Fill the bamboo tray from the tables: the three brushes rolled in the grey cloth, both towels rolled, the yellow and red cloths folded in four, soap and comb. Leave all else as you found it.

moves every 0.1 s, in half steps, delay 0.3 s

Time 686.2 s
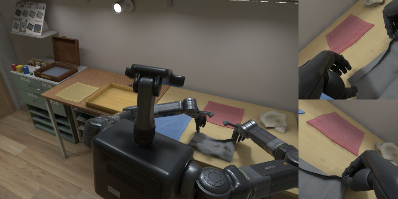C533 R618703466491599514540491591000t515541625i521551626m504547626r487547622l472549609e620638361 L572694478508599494440500420040t515481624i521426625m504426625r487425622l473424610e476665471

hold
R498494499495498505500 L511506495503500495500t500498500i500502500m500502500r500502500l500501500
R498490499490496511500 L525514492504498491500t500496500m500501500l500502500
R499486498487496514500 L532520488505498486500t500498500m500502500l500500499e513514488
R499488498487498514500 L532518488507498486500t500497500l500501500
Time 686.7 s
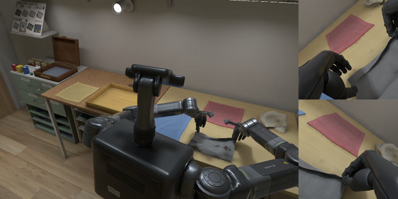C533 R619703466490599512539493592000t515541625i521551626m504547626r487547622l472549609e620638361 L573695478509599494441501420040t515481624i521426625m504426625r487425622l473424610e477665470

R499488498489498513500 L532520490507498486500t500501500
R498488499489496515500 L532520490507498486500
R497488497488496516500 L532518490507498486500t500501500
R497488497487496514500e493496520 L530518488507500488500
R498490499492498508500e494494518 L521518494
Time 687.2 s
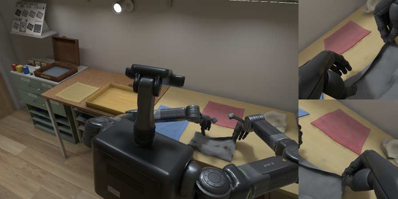C533 R618700465478597502536507593000t515541625i521551626m504547626r487547622l472549609e619637364 L582700476520598499443511419036t515479624i521428625m504428625r487427622l473425610e480669467

L513518501501500496500
R498496499 L506520507
L503518505
L501510504
L498502501
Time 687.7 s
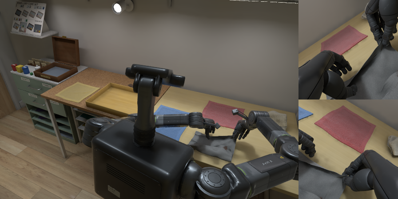C533 R618699465471596496534514593000t515541625i521551626m504547626r487547622l472549609e619636367 L588705475526597502444517419036t515479624i521428625m504428625r487427622l473425610e482672464

hold
hold
hold
L506500498t500496500i500504500m500505500r500506500l500504500
L514502498
L520504497t500496500i500504500m500505500r500506500
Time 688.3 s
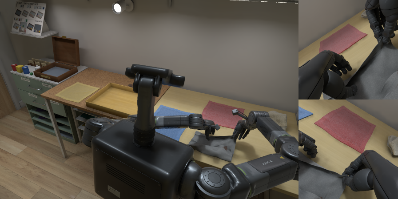C533 R618699465471596496534514593000t515541625i521551626m504547626r487547622l472549609e619636366 L588707476526597502444517419036t515479624i521428625m504428625r487427622l473425610e482673463

L518504497t500496500i500504500m500503500l500504500
L513502503t500499500i500501500m499500500
L507498511t500497500i500502500m500501500
L504496515t500499500
L506496515t500498500
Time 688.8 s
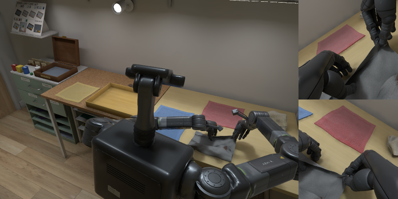C533 R618699465471596496534514593000t515541625i521551626m504547626r487547622l472549609e619636366 L592708475526597502444517419025t515474624i521433625m504434625r487434622l473431610e486673461

L505498513t500494498i500503499m500503499
L504498514t500499500i500501500m500501500
L499498511t500495499i500502500m500502500r500506500l500506500
L492496508502500501500t500495499i500503500m500501500
L487498507t500502501i500499500m500499500r500499500l500499500e496492507
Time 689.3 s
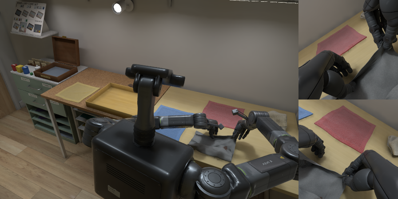C533 R618699465471596496534514593000t515541625i521551626m504547626r487547622l472549609e619636366 L594708479526597502444517419020t515470623i521435625m504435625r487434622l473432610e488672461

L486498508
L488496509501498502500
L486496510
L488496509502500501500
L487498507502500501500
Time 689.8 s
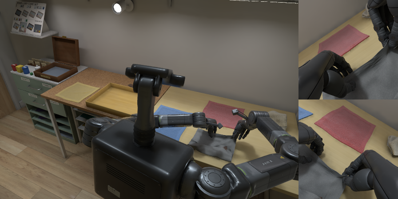C533 R618699465471596496534514593000t515541625i521551626m504547626r487547622l472549609e619636366 L592708481524597503444517419021t515471624i521435625m504435625r487434622l472432610e486671462

L490498503
hold
hold
hold
R497496497510500497500 L506496500489500507500t500506500i500495500m500494500r500495500l500494500
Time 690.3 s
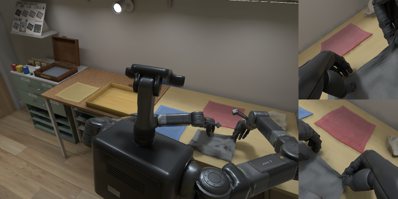C533 R618699465471596496534514593000t515541625i521551626m504547626r487547622l472549609e619636366 L590708483523597504444517419022t515471625i521434625m504435625r487434622l472432610e485671463

R497496495517500494500 L512494499480500511500t500507500i500493500m500493500r500493500l500493500
R496496493523500492500 L517492495475500515500
R496496493523500494500 L515496494473500515500
R494494493523500494500 L515494496472500513500e546460488
R495494495523500494500 L514494498474500513500e545452490
R494494493521500493500 L512496497480500511500e541456489
